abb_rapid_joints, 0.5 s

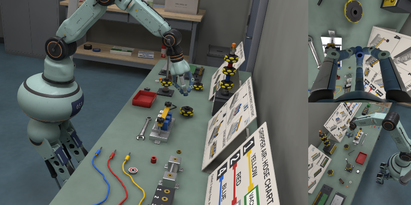R joints 6 28 88 3 36 12, 620 -57 167, 35 -1 -94, 88 -34 34, 16, tips 0 -17 146, 14 8 146, -12 7 146. Torso joints 280. Base. Camera 741 -1496 755, -16 89 -42, 97 21 8
MoveAbsJ [5.7,27.9,87.5,3.1,36.4,12.3], vmax, fine, tool0;
g_MoveTo 15.5;
Set_thumb [0.0,-17.3,146.2];
Set_index [13.9,7.7,146.0];
Set_middle [-12.3,6.9,145.5];
Set_torso [280.0];
Set_base [0.0,0.0,0.0];

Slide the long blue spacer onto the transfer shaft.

MoveAbsJ [-3.2,18.8,91.6,1.4,42.2,13.9], vmax, fine, tool0;
g_MoveTo 0.9;
Set_thumb [0.0,-4.4,140.2];
Set_index [-0.2,-1.8,138.0];
Set_middle [0.6,-1.0,138.4];
Set_base [-0.1,0.0,0.0];
